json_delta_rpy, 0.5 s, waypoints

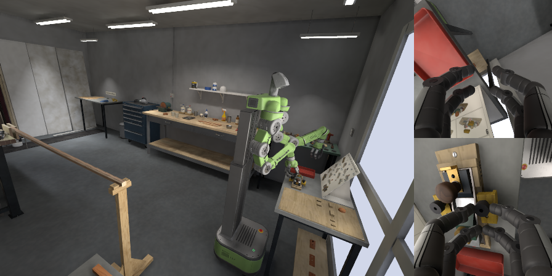R 291 108 51, 28 14 -95, -96 11 -27, 18, tips 18 -18 147, 18 16 146, -18 6 143, -18 -9 144. L 441 476 135, 0 0 -100, 54 84 0, 26, tips 18 21 146, 18 -21 147, -18 -21 147, -18 21 147. Base. Camera 278 -1433 766, -44 84 -32, 87 49 8

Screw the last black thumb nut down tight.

{"right": {"position": {"x": 13.1, "y": -9.9, "z": 3.2}, "rotation": {"roll": 13.2, "pitch": 6.4, "yaw": -54.1}, "grip": 0.03, "thumb": {"thumb_x": 0.0, "thumb_y": 10.5, "thumb_z": -4.2}, "index": {"index_x": 0.0, "index_y": -6.4, "index_z": -1.3}, "middle": {"middle_x": 0.0, "middle_y": -1.0, "middle_z": -0.4}, "ring": {"ring_x": 0.0, "ring_y": 1.0, "ring_z": -0.4}}, "left": {"position": {"x": 0.4, "y": -0.1, "z": -0.1}, "rotation": {"roll": 0.1, "pitch": 0.0, "yaw": 0.0}, "thumb": {"thumb_x": 0.0, "thumb_y": 0.1, "thumb_z": 0.0}, "index": {"index_x": 0.0, "index_y": -0.3, "index_z": 0.1}, "middle": {"middle_x": 0.0, "middle_y": -0.3, "middle_z": 0.1}, "ring": {"ring_x": 0.0, "ring_y": 0.3, "ring_z": 0.1}}, "base": {"forward": -0.1, "left": 0.0, "turn_left": 0.0}}
